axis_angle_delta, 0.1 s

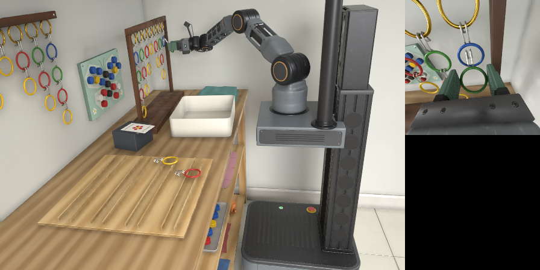R 664 -398 293, 100 5 -5, 5 -100 -1, 54. Base. Camera 99 1367 580, 22 -89 -40, -98 -21 -7

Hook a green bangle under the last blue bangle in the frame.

position: 0.9 0.0 -1.4; rotation: -0.34 -0.83 -0.45 0.1; gripper: 5.0
base: 0.0 0.0 0.0
